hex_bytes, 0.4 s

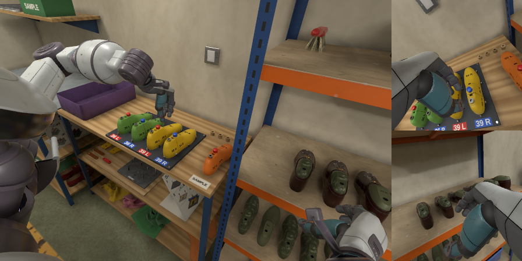R 325 432 274, 2 72 70, 97 -19 17, 80, tips 21 8 153, 30 108 155, 6 108 154. L -109 411 702, 0 100 0, -36 0 -93, 21, tips 21 -38 153, 30 -79 155, 6 -78 155. Base. Camera 1514, 2 57 82, 100 -4 0

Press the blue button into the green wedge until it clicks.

80080080080080080054B800800800800800800800800800A4A9588028107F6901B4480887980080178F800800787800800800800
